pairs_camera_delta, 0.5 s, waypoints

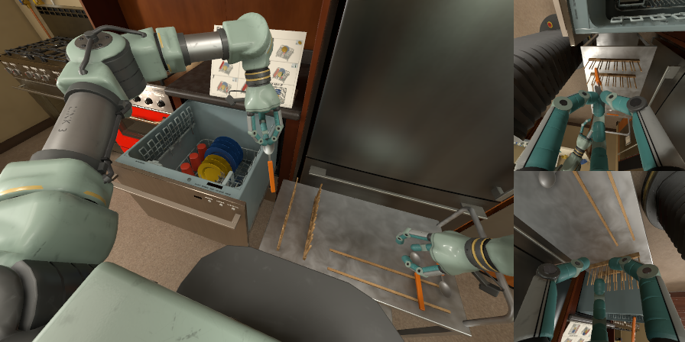R 409 211 523, -18 32 93, -97 7 -21, 34, tips 0 -25 147, 21 12 146, -22 13 147. L 28 -87 549, 16 82 55, -12 -53 84, 2, tips 0 10 147, 7 -5 145, -7 -5 145. Base. Head 20 48. Camera 920, 0 -67 -74

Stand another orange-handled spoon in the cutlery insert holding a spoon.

R: position x=+110 y=+72 z=+8 rotation rx=-19.0 ry=+18.6 rz=+16.0 grip=-1 thumb thumb_x=+0 thumb_y=+0 thumb_z=+0 index index_x=+0 index_y=+0 index_z=+0 middle middle_x=+0 middle_y=-1 middle_z=+0 | L: position x=-106 y=-53 z=+56 rotation rx=+14.8 ry=+13.5 rz=+22.1 grip=-2 thumb thumb_x=+0 thumb_y=-14 thumb_z=-8 index index_x=-2 index_y=+9 index_z=-3 middle middle_x=+4 middle_y=+10 middle_z=-5 | base forward=+0 left=+0 turn_left=+0.0
